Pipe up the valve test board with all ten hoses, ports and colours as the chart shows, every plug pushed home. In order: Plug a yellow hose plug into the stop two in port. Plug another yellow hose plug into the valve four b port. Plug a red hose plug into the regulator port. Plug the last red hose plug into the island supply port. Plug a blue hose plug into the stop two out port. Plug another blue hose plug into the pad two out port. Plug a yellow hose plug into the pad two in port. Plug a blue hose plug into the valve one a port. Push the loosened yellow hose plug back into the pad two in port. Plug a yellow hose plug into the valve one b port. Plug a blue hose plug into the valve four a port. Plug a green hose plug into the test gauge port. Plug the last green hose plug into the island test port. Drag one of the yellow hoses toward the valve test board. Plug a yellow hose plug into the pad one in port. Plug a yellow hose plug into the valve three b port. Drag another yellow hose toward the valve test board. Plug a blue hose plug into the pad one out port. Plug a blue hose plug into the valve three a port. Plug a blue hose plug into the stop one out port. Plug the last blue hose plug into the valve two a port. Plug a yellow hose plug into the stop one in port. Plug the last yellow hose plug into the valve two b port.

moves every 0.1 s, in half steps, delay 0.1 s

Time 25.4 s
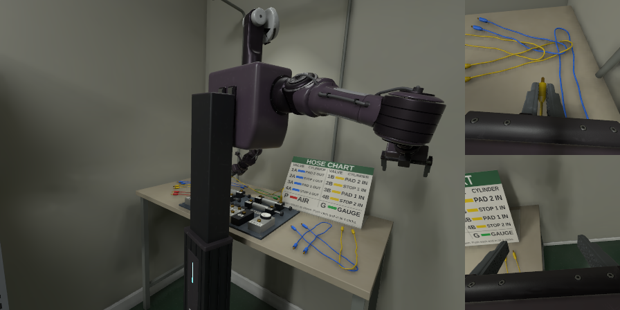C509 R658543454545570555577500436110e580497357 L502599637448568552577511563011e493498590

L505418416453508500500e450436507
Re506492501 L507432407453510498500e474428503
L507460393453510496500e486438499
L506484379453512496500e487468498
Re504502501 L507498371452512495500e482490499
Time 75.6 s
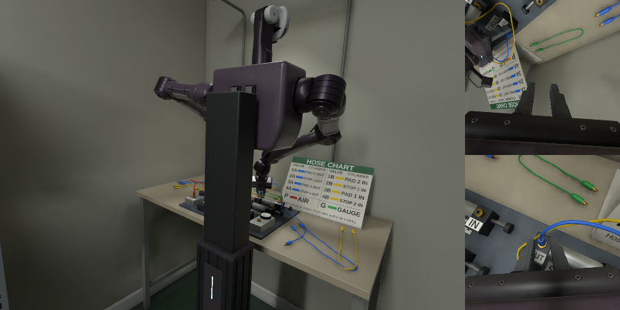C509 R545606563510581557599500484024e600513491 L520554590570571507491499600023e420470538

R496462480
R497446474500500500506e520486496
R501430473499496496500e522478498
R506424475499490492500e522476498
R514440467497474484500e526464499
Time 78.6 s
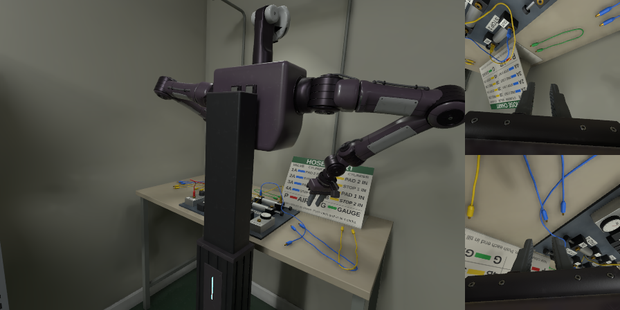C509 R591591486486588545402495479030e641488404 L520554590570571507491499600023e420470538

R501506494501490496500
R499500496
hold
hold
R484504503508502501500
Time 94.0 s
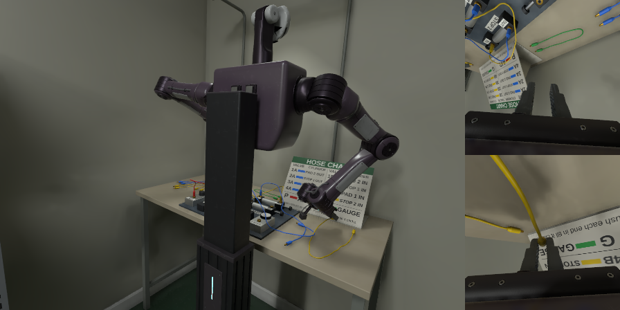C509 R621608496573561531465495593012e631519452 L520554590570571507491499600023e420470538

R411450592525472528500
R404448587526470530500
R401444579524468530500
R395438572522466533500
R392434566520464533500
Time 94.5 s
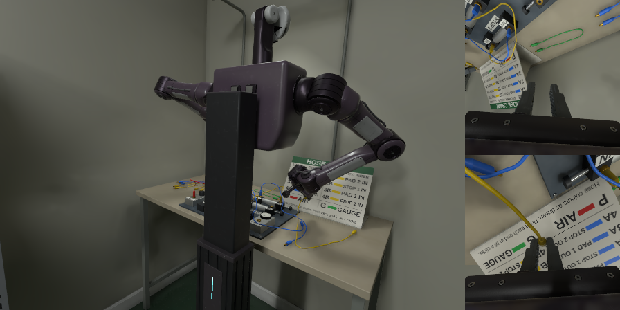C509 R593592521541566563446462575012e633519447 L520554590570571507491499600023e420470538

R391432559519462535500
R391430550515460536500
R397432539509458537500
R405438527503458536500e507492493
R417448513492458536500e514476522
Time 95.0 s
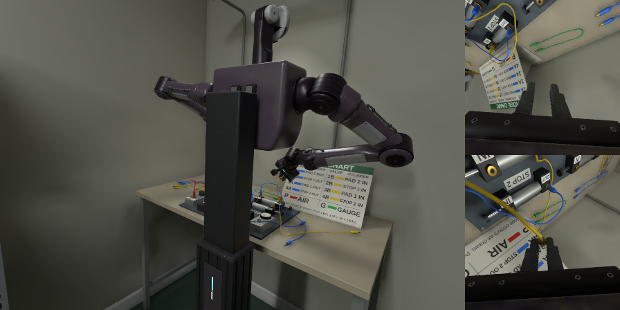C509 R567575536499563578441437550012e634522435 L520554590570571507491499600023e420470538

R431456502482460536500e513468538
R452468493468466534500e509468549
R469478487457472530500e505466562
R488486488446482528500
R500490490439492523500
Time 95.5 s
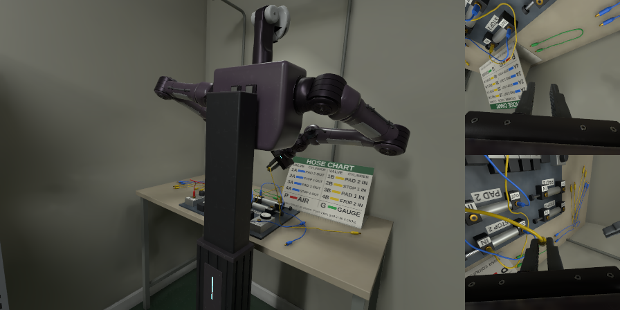C509 R549564537452570552449429548012e636514445 L520554590570571507491499600023e420470538

R507498493435504520500
R509512496432514517500
R512538486431522513500
R515560471432528506500
R516582456437528501500e476510533
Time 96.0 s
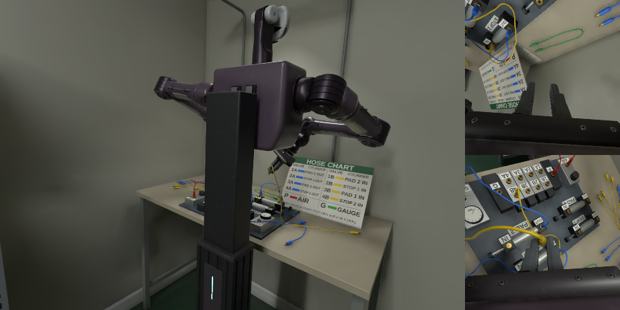C509 R551567535441580514464459584012e631510463 L520554590570571507490499600023e420470538

R517594448445524498500e480506526
R515590459463516497500e481512518
R508580478481508497500
R502566489493504497500
R501554494
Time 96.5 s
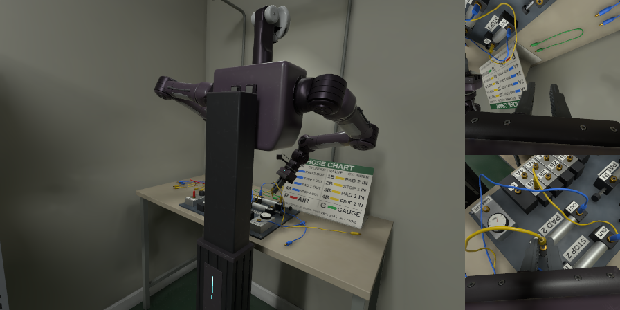C509 R555592526442581489482500598012e625514469 L520554590570571507490499600023e420470538

R502538498
R502524498
hold
R500502498
hold
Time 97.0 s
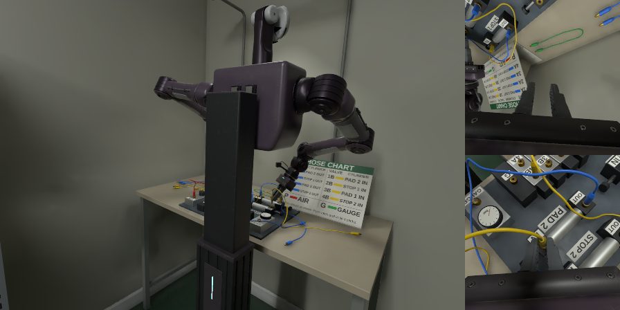C509 R555600526443581489482500598012e623517469 L520554590570571507491499600023e420470538

hold
hold
R501502496
R501506496
R502508498
R500508498
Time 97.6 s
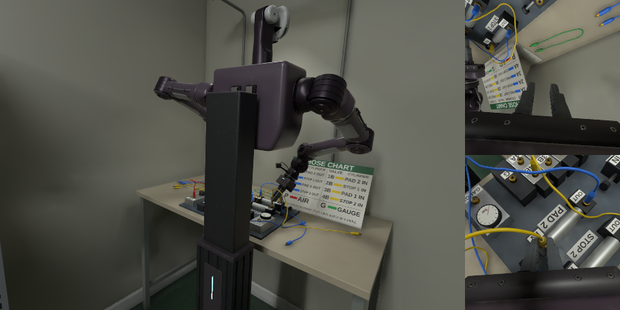C509 R555601526443581489482500598012e623517469 L520554590570571507491499600023e420470538

R499510496
R499510496
R499510496
R499510496
R502512498
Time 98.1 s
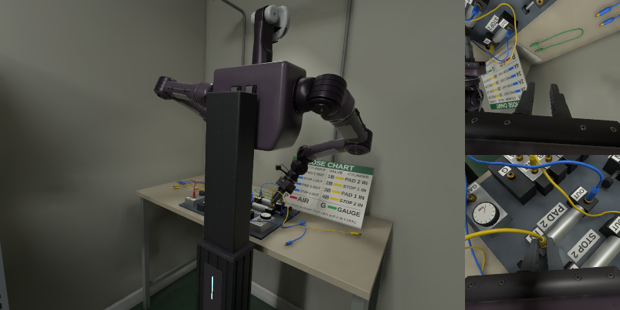C509 R555604526443581489482500598012e622518470 L520554590570571507491499600023e420470538

R501514496500500500500
R501516496
R499518496
R499520496
R499524496
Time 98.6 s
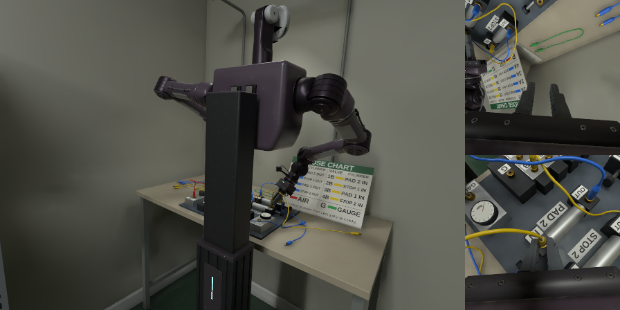C509 R555606526442581489482500598012e621519470 L520554590570571507491499600023e420470538

R501522496
R500500498500500500500
R500500498500500498500
hold
hold
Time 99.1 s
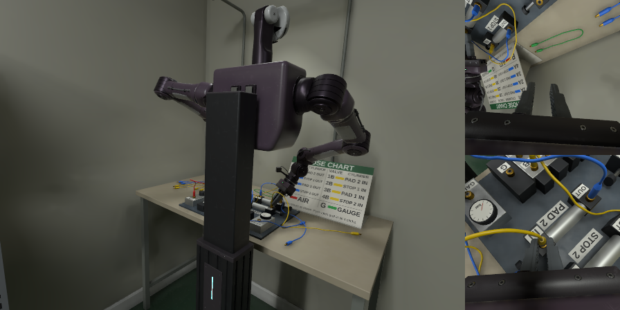C509 R555606526442580488481501598012e620519471 L520554590570571507491499600023e420470538

hold
hold
R500500498502502498512
R499500496
hold
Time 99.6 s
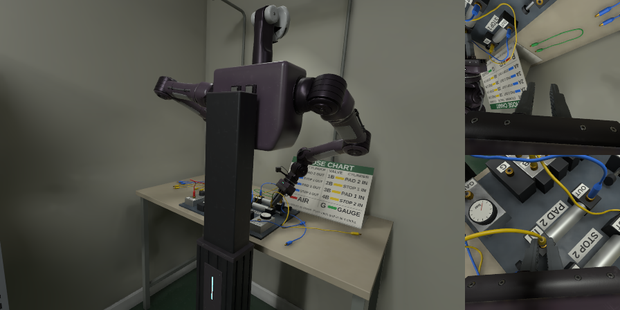C509 R555606526442581489482500598012e620519470 L520554590570571507490499600023e420470538

hold
R502498498
R506492499
R512484500
R516464499
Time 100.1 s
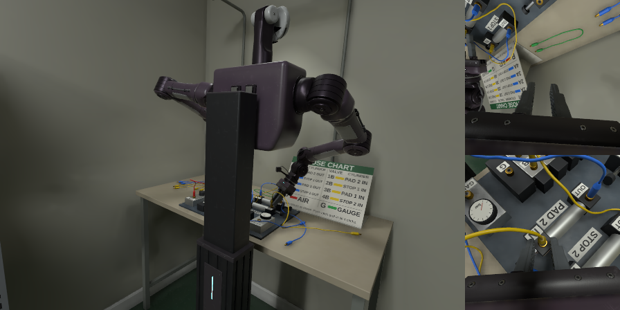C509 R555605526443581490482500598024e621519470 L520554590570571507491499600023e420470538

R520444500
R518424501
R514410499e526456499
R510418498e523450506
R506438497e516460507
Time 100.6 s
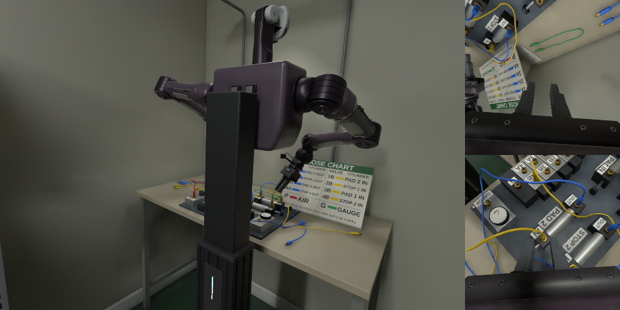C509 R560587527443581490482500598024e627512468 L520554590570571507491499600023e420470538

R501466496e507478505
R500486498e499492508
hold
hold
hold
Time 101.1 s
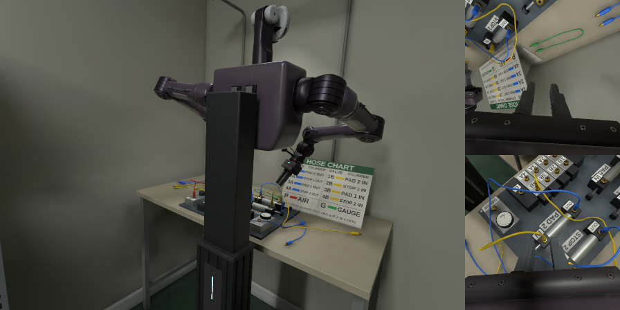C509 R560581527443581490482500598024e630506468 L520554590570571507491499600023e420470538

B496503507
B487510522
B477518539
L485498495 B469524552
B464527559
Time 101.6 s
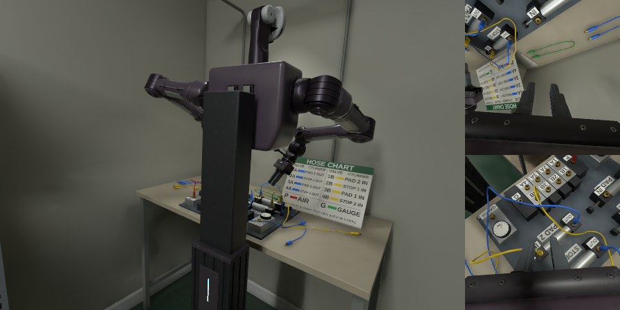C509 R551581528443581486476500597024e622506474 L507554589569571512484499599023e408469530

B465527557
B471523548
B481515533
B492506515
hold
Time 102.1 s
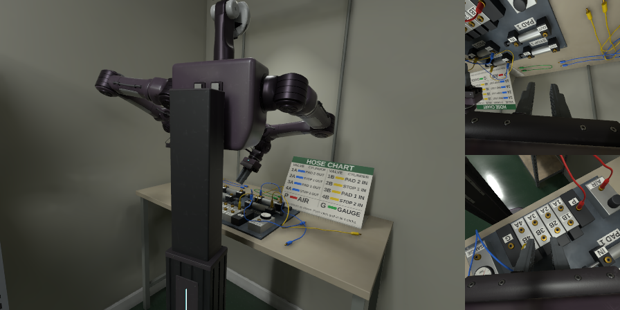C509 R512580526448582476458500591024e596506488 L456554577567570525466499594023e375470503

hold
hold
hold
hold
hold
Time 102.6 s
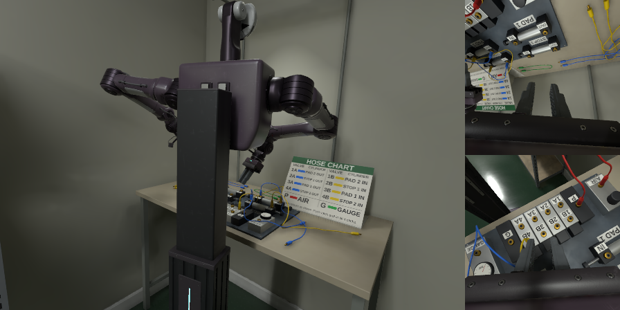C509 R514581527447581475458500591024e596506488 L458554578566571525465499594023e375470502

hold
hold
hold
R516498489508492501540
R533498478521482502540
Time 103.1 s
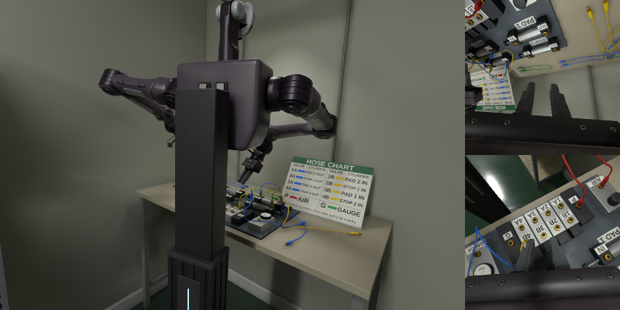C509 R514581527447581475457499590024e596506488 L458554578566571525465499594023e375470503

R561498466535470504540
R585498456547460504540
R599498449553452500540
R600498447553450499540
R600498449552448497540
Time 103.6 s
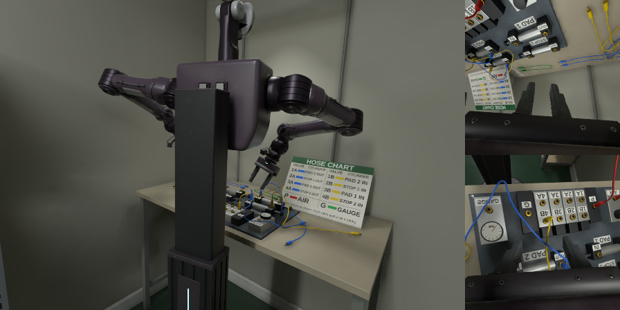C509 R534580517452587491429467563069e612501471 L458554578566571525465499594023e375470502

R599498449553446492534
R599498449551446489500
R600498447550446487500
R600496449550446483500
R600496449547446479500
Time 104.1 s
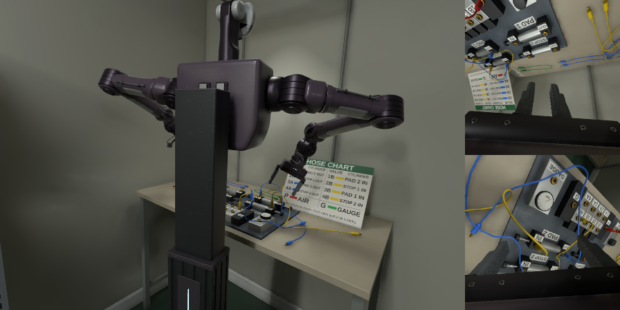C509 R562580504459590513409459500110e623491436 L458554578566571525465499594023e375470502

R602498449547444477500
R599498449544446476500
R591496455540452474500
R576496462532458476500
R550498475521472484500
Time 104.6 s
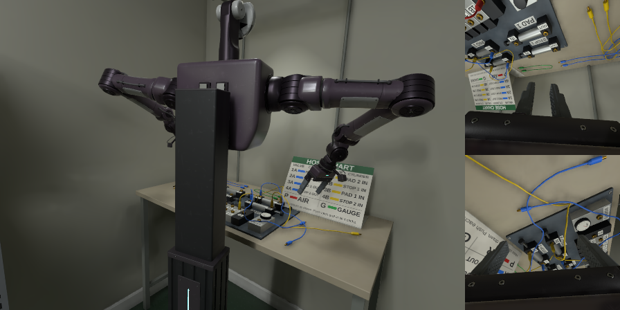C509 R589579491469589533417491445110e617482404 L458554578566571525465499594023e375470503

R524500487511486492500
R507500495
hold
hold
hold
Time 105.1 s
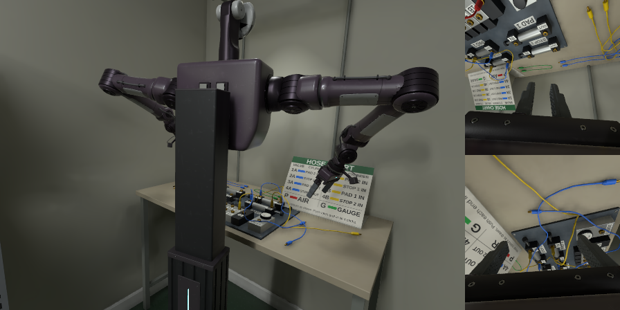C509 R594579489470588536422500437110e614479398 L458554578566571525465499594023e375470503

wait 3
R498498498
hold
hold
R498500498
hold
R494504501500508498460
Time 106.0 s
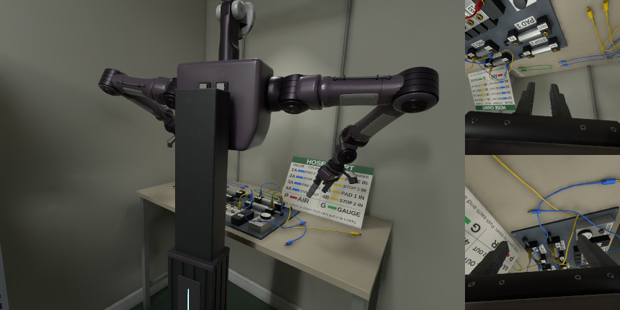C509 R593579489470588536422500437110e614479398 L458554578566571525465499594023e375470503

R487514506499524494460
R476526515499542492460
R469534522500558490500
R466538525504566489460
R466540523508568490460
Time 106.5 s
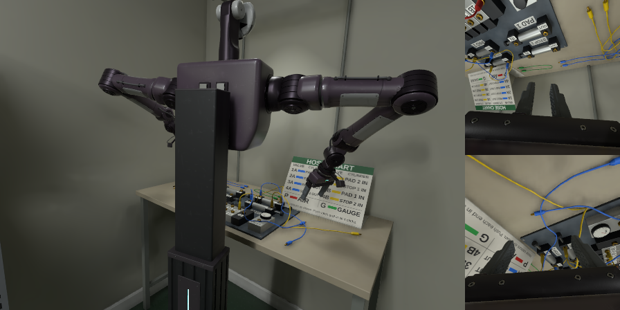C509 R589584492487590542407504463083e615481402 L458554578566571525465499594023e375470503

R471544520515570491460
R480550514519568492472e519562582
R491552508519564492500e513570593
R497548505521558494500e500580591
R496550501521552494500
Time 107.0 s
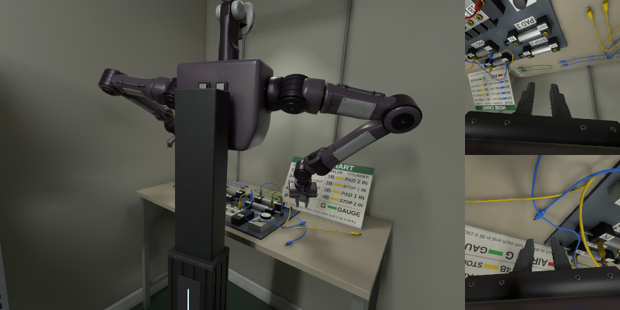C509 R582596497520584550403510520026e621495421 L458554578566571525465499594023e375470503

R498546500523548494500
R498544502525546493500
R498544502525540493500e439602576
R499546504522530496500e439586535
R502544502516520497500e454562504
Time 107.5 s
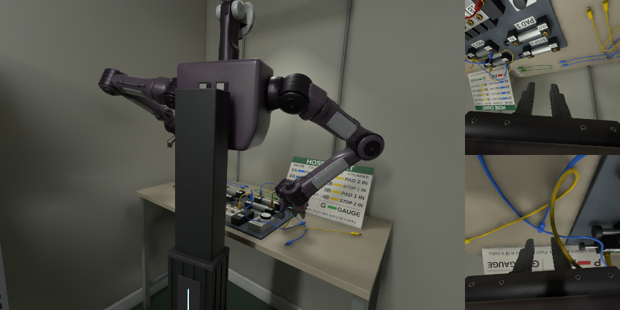C509 R581610498549571551426504567026e611521444 L458554578566571525465499594023e375470503

R506536501508510497500e472536489
R507526503
R509516506502500498500
R512506508504500497500
R512500508505500495500
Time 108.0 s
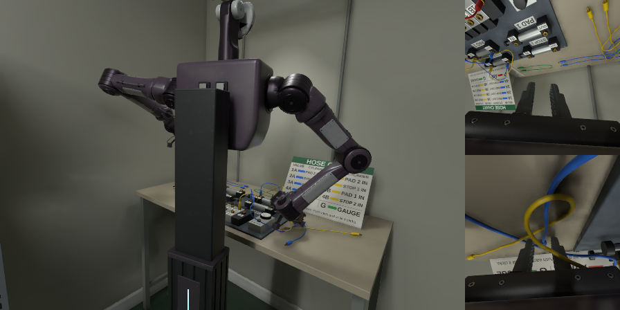C509 R582619500555567550433500574026e604530444 L458554578566571525465499594023e375470503

R512498508505500495500
R512498508505500495500 L499498496
R512498510505500495500
R512500510503498495500
R512498508503500495500e497506492
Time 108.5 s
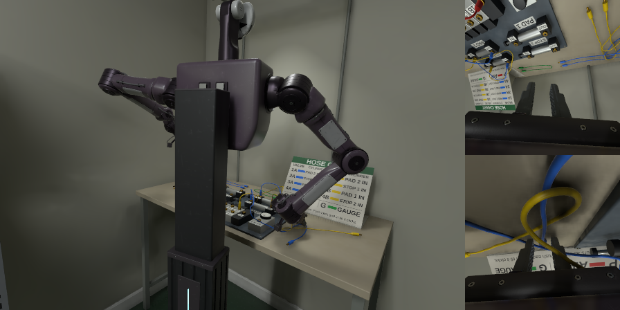C509 R585619503558562553433500574026e603532445 L458554578566571525465499594023e375470503

R509498502504500497500e494510487
R504502497e496506489
R502504498
R502504498
hold
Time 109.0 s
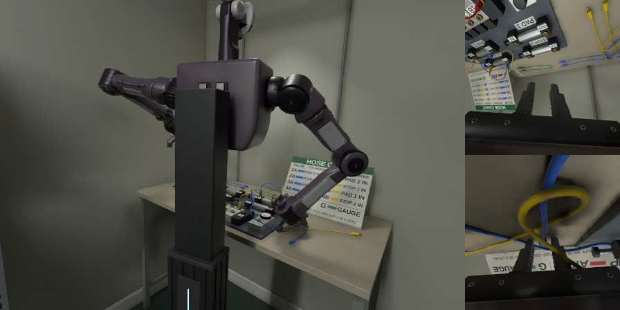C509 R587619504559559555432500574026e602533443 L458554578566571525465499594023e375470503

R502502500500500500500
hold
hold
R502502498500500500474
hold
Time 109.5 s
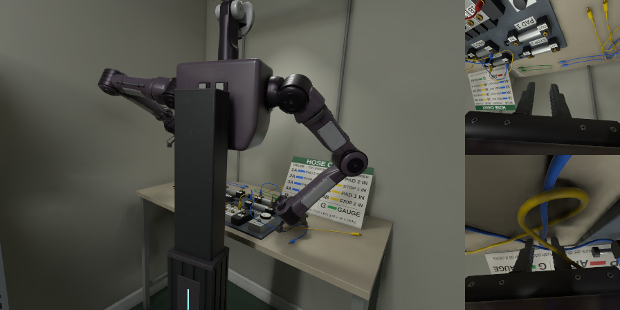C509 R587619504560559555432500574026e602533443 L458554578566571525465499594023e375470503

hold
hold
hold
hold
hold
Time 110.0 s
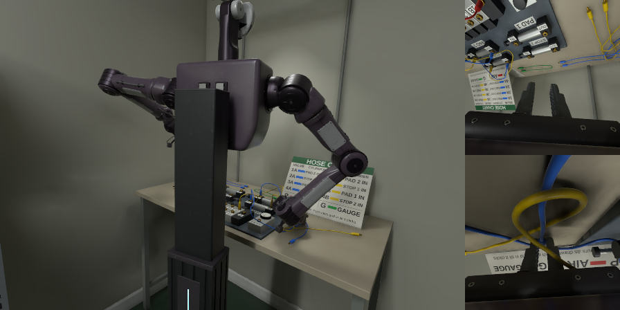C509 R587619504560558555432500574012e602533443 L458554578566571525465499594023e375470503

hold
R500502498
R495500495
R490498490498500502500e496506487
R480494481497500505500e495508474
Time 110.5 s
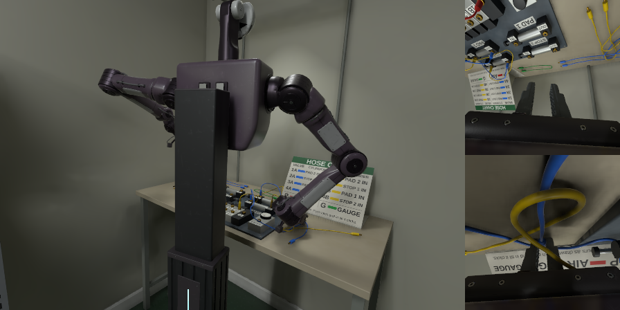C509 R587619504560558555432500574011e601533443 L458554578566571525465499594023e375470503

R475488474495500507500e499504470
R475482474493500507500e502500469
R478472478493500507500e505496473
R479454484498502509500e505496460
R476440492501504518500e508488444
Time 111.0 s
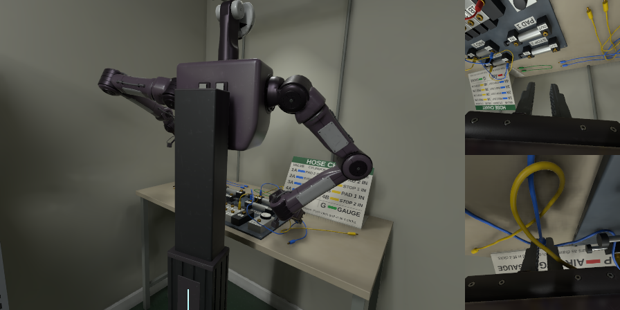C509 R581615499556565551433500574011e601534436 L458554578566571525465499594023e375470503

R464428503507512537500e529464446
R457428508511516549500e541446458
R463446509508514541500
R471464507504510532500
R474470505503510530500
